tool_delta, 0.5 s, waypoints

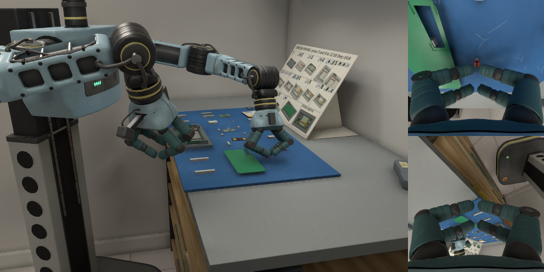R -80 262 636, 15 94 31, -91 0 42, 4, tips 19 -10 109, 19 10 109, -19 9 109, -19 -10 109. L 173 382 887, 7 94 -33, 98 0 20, 5, tips 19 11 109, 19 -11 109, -19 -10 109, -19 10 108. Base. Camera 401, 0 33 94, 100 1 0

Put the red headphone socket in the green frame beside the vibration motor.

R500500500500500500501i500501500m500500500r500500500 L500500501500500500495t500495500i500505500m500504500r500496500 B500500500
